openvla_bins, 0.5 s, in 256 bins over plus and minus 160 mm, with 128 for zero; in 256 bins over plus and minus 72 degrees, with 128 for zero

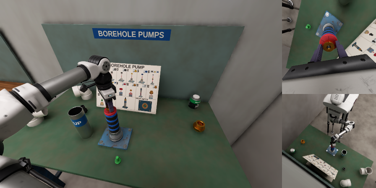R -163 65 553, -1 80 59, -57 -49 66, 43. Base. Head 5 36. Camera 647, 0 -81 -59

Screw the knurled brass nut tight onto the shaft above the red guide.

128 128 128 128 128 128 53 128 128 128 128 128
